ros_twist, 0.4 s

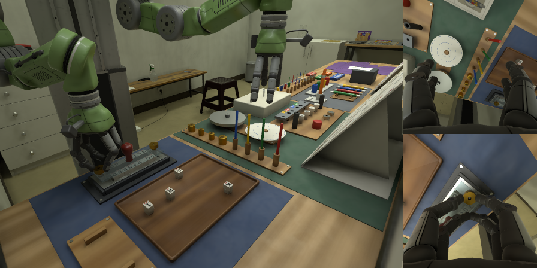R 352 -63 863, 0 0 -100, -57 -82 0, 18, tips 18 -17 146, 18 17 146, -18 5 142, -18 -5 142. L 466 364 996, 0 0 -100, 57 -82 0, 126, tips 18 74 147, 18 -74 147, -18 -74 147, -18 74 147. Base. Camera 883 -100 1172, -76 46 -45, 53 85 -3

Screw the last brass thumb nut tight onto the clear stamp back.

right_twist: {linear: {x: 0.033, y: 0.016, z: 0.000}, angular: {x: -0.01, y: 0.00, z: -2.15}}
right_gripper: {position: 0.003}
right_thumb: {thumb_x: 0.000, thumb_y: -0.015, thumb_z: 0.009}
right_index: {index_x: 0.000, index_y: 0.019, index_z: 0.013}
right_middle: {middle_x: 0.000, middle_y: 0.018, middle_z: 0.010}
right_ring: {ring_x: 0.000, ring_y: -0.019, ring_z: 0.012}
left_twist: {linear: {x: 0.000, y: 0.000, z: 0.000}, angular: {x: 0.00, y: 0.00, z: 0.00}}
left_gripper: {position: 0.126}
left_thumb: {thumb_x: 0.000, thumb_y: 0.000, thumb_z: 0.000}
left_index: {index_x: 0.000, index_y: 0.000, index_z: 0.000}
left_middle: {middle_x: 0.000, middle_y: 0.000, middle_z: 0.000}
left_ring: {ring_x: 0.000, ring_y: 0.000, ring_z: 0.000}
cmd_vel: {linear: {x: 0.000, y: 0.000}, angular: {z: 0.000}}
